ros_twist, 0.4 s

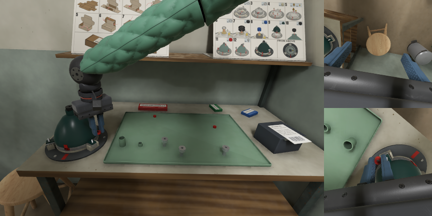R 691 -4 89, 0 0 -100, -73 69 0, 14. L 572 439 295, 0 0 -100, 0 100 0, 110. Base. Camera 256 -224 401, 90 -1 -44, 1 -100 3

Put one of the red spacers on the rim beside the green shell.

right_twist: {linear: {x: 0.003, y: 0.060, z: -0.036}, angular: {x: 0.01, y: 0.01, z: 0.46}}
right_gripper: {position: 0.000}
left_twist: {linear: {x: -0.001, y: -0.002, z: 0.001}, angular: {x: -0.01, y: 0.00, z: 0.00}}
left_gripper: {position: 0.110}
cmd_vel: {linear: {x: 0.000, y: 0.000}, angular: {z: -0.002}}
